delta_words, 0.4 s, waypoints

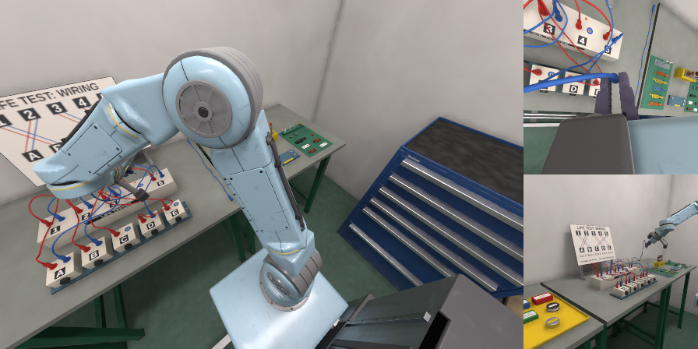R -401 374 346, -29 70 65, 44 -50 74, 11. Base. Camera 1497, 0 74 67, 100 0 0

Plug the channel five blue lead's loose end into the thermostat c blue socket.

R left 73 down 31 near 70 tipnear 7 cw 13 tipleft 20 close 11 B500500500
